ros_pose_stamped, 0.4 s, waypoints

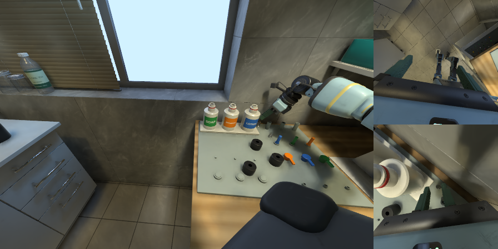R 476 -698 84, 45 12 -88, 24 -97 -1, 28. L 362 236 351, 0 0 -100, 0 -100 0, 110. Base. Head -33 36. Camera 209 -47 456, 68 -44 -59, -54 -84 0
right_pose: {position: {x: 0.4762, y: -0.6985, z: 0.0845}, orientation: {x: -0.964, y: -0.115, z: -0.239, w: 0.032}}
right_gripper: {position: 0.0284}
left_pose: {position: {x: 0.3624, y: 0.2358, z: 0.3506}, orientation: {x: 1.000, y: 0.001, z: 0.000, w: 0.000}}
left_gripper: {position: 0.1100}
base: {forward: 0.0000, left: 0.0000, turn_left: 0.000}
head: {pan: -0.574, tilt: 0.637}

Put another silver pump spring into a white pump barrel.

right_pose: {position: {x: 0.4797, y: -0.7017, z: 0.0426}, orientation: {x: -0.964, y: -0.109, z: -0.242, w: 0.028}}
base: {forward: -0.0003, left: 0.0000, turn_left: 0.000}
